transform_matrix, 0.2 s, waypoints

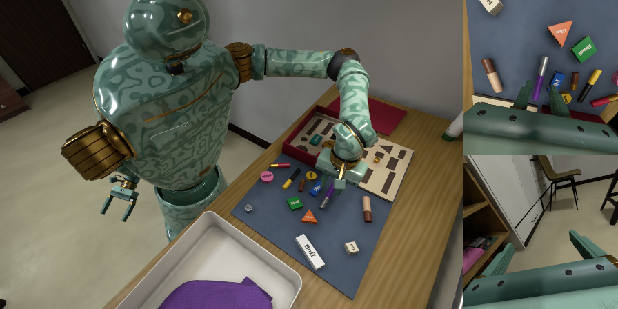R -132 -324 497, 36 -89 -28, -93 -36 -4, 110. L 547 159 791, -1 1 -100, -100 -8 1, 34. Base. Camera 620 -271 1367, -50 45 -74, 74 67 -9
right matrix: 0.067 -0.932 0.357 -0.132 -0.277 -0.361 -0.890 -0.324 0.959 -0.040 -0.282 0.497; gripper: 0.110
left matrix: 0.079 -0.997 -0.009 0.547 -0.997 -0.079 0.008 0.159 -0.009 0.008 -1.000 0.791; gripper: 0.034
base: 0.000 0.000 0.000

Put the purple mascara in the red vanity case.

right matrix: 0.067 -0.932 0.357 -0.132 -0.277 -0.362 -0.890 -0.323 0.958 -0.040 -0.283 0.497
left matrix: 0.079 -0.997 -0.001 0.548 -0.997 -0.079 0.001 0.158 -0.001 0.001 -1.000 0.783
